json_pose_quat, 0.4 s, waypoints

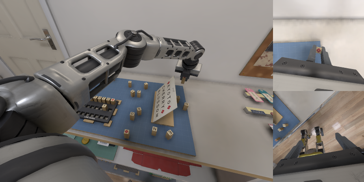R 290 -170 264, 0 0 -100, 0 -100 0, 110. L 689 144 90, 43 7 -90, 17 -99 0, 17. Base. Head 37 40. Camera 108 51 433, 61 46 -65, 60 -80 0
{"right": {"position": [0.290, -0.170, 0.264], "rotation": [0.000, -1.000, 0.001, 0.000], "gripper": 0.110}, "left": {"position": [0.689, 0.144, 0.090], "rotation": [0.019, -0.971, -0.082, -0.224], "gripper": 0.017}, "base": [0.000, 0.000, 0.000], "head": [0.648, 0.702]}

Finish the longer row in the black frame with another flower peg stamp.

{"right": {"position": [0.290, -0.170, 0.265]}, "left": {"position": [0.641, 0.199, 0.129], "rotation": [-0.004, -0.975, 0.006, -0.224], "gripper": 0.000}}
